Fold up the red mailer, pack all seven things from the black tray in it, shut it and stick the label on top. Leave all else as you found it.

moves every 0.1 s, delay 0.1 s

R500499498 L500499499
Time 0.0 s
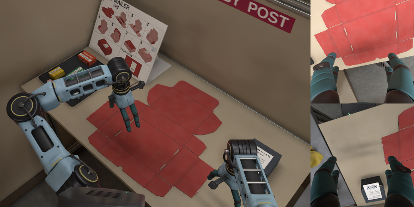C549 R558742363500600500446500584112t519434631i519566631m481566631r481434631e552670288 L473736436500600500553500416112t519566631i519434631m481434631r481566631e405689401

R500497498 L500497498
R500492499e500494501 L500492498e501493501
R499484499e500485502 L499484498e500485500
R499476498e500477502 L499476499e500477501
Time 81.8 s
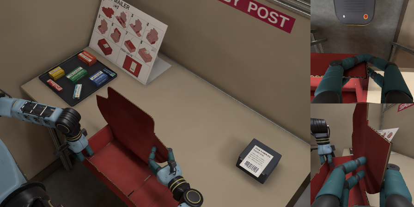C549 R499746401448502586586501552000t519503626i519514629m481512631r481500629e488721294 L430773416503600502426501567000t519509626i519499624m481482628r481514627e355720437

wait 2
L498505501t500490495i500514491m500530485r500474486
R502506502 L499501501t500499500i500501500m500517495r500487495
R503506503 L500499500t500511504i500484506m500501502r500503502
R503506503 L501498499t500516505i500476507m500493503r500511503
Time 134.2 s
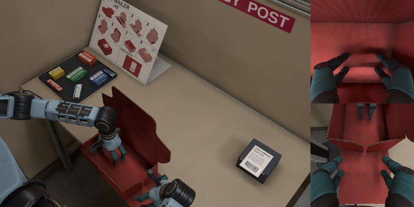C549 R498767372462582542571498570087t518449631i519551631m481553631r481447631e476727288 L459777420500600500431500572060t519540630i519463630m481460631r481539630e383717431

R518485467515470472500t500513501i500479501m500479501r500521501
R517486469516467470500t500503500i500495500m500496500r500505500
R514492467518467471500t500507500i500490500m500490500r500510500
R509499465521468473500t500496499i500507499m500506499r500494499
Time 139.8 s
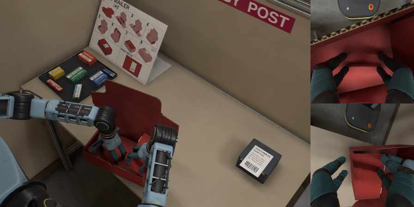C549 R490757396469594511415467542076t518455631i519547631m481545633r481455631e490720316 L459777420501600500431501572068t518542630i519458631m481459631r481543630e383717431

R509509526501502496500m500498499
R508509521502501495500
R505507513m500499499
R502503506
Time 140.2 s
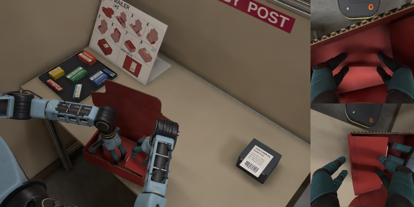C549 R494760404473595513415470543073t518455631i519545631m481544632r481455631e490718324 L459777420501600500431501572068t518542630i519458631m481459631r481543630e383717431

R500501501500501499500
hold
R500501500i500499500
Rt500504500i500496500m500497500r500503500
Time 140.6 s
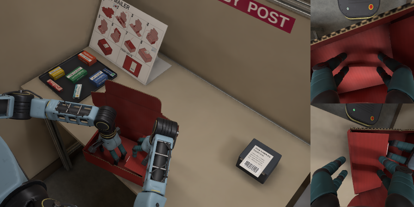C549 R494761405474596513415471543073t518455631i519545631m481543631r481455631e489718325 L459777420501600500431501572068t518542630i519458631m481459631r481543630e383717431

R500504503499500497500t500506500i500493500m500492500r500508500
R499507504497500495500t500512500i500482499m500482499r500518499
R498510504496500493500t500520498i500470495m500469495r500530495
R498512503496500492500t500520496i500471493m500471493r500529493
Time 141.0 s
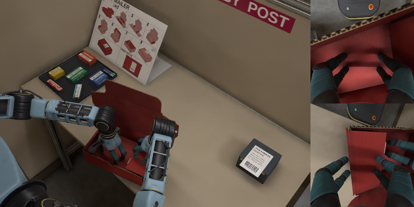C549 R494762406477597511414475544055t518464631i519535631m481534631r481465631e489718326 L459777420501600500431501572068t518542630i519458631m481459631r481543630e383717431

R499514501497500493500t500497500i500505500m500505500r500496500
R497517502498500495500t500496502i500513503m500512503r500495502
R498519501498500497500t500494502i500518504m500517503r500493502
R501517500t500503501i500505502m500505502r500498501
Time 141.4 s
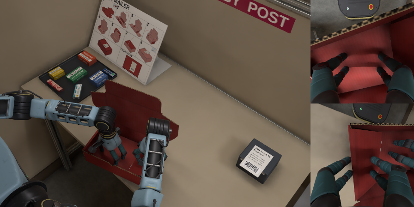C549 R494767406485599508412483545045t518468631i519529630m481529630r481468631e488718327 L459777420501600500431501572068t518543630i519459631m481460631r481544630e383717431

R502514499501500501500t500505500i500501500m500501500
R501513499502500503500t500505500i500499500m500499500
R501512499502500503500t500504499i500493499m500493499r500507499
R501511499501500503500t500505499i500490499m500490499r500510499
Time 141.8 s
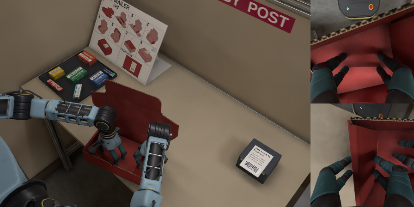C549 R495772406484598509413481545046t518471631i519533631m481533631r481468631e487719327 L459777420501600500431501572068t518542630i519458631m481459631r481543630e383717431

R501509499t500506499i500490499m500490499r500510499
R501508499500500500500t500507499i500491499m500491499r500509499
R501507499499500498500t500508498i500491498m500491498r500510498
R501506499499500497500t500509498i500491498m500491498r500511497
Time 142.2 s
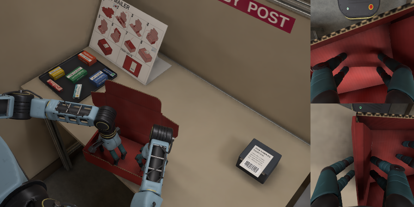C549 R496775405482598509413480545032t518476630i519524630m481524630r481476630e487720327 L459777420501600500431501572068t518542630i519458631m481459631r481543630e383717431

R500504500498500496500t500509498i500491498m500491498r500511497
R500503500498500495500t500509498i500491498m500491498r500511497
R500503500498500496500t500508498i500490497m500490497r500512497
R501504499498500496500t500509498i500489497m500488497r500512497
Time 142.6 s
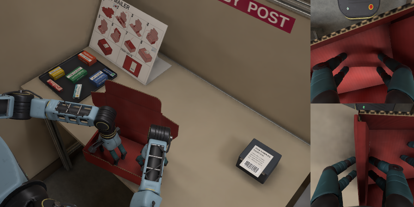C549 R496775405487599507412486545024t518480629i519520629m481521629r481480629e487720327 L459777420501600500431501572068t518542630i519458631m481459631r481543630e383717431

R502504499498500496500t500509498i500487496m500487496r500513496
R502504498498500496500t500510497i500485495m500485495r500514495
R503505498498500496500i500484495m500484495r500515495
R503505498498500497500t500510497i500483495m500483495r500516494
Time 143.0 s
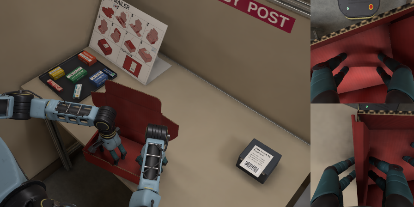C549 R497775405491600505411490545022t518482630i519520629m481520629r481482629e487719327 L459777420501600500431501572068t518542630i519458631m481459631r481543630e383717431

R504505498498500497500t500511496i500482494m500482494r500517493
R505505498498500497500t500512496i500481494m500481494r500518493
R505505497i500479493m500479493r500519492
Rt500513495i500478492m500478492r500520491
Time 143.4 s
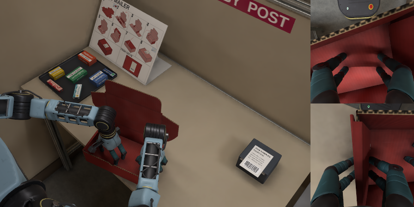C549 R497775405494600504411493545021t518483630i519520629m481520629r481483629e487719328 L459777420501600500431501572068t518542630i519457631m481458631r481543630e383717431

Ri500477491m500477491r500521490
Rt500514494i500475490m500475490r500522489
hold
Rt500515494i500473489m500473489r500524488
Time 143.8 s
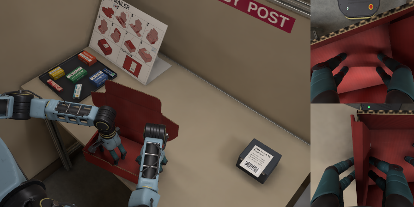C549 R497775405494600503411493545020t518483629i519520629m481520629r481483629e487719328 L459777420501600500431501572068t518542630i519457631m481458631r481542630e383717431

Rt500516493i500472488m500472488r500525487
hold
Rt500517492i500471486m500471486r500526485
Rt500516492i500475488m500475488r500526485
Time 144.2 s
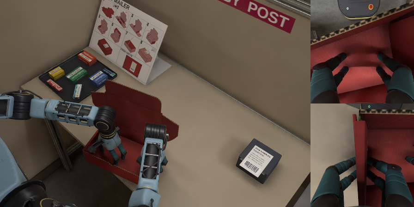C549 R498776404494600503411494545009t518487628i519512627m481512627r481487628e487719328 L459777420501600500431501572068t518542630i519457631m481459631r481543630e383717431

Rt500517492i500479490m500479490r500527484
Rt500517492i500478489m500478489r500527484
R500500500t500518492i500477488m500476488r500528483
R499499500t500518491i500476486m500475486r500528482
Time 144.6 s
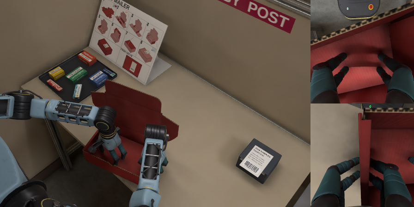C549 R498776404495600503411495546003t518490627i519509627m481510627r481490627e487719328 L459777420501600500431501572068t518542630i519458631m481459631r481543630e383717431

R498498501
R498497501
R498496501
R498495501
Ri500476486m500476486r500529480
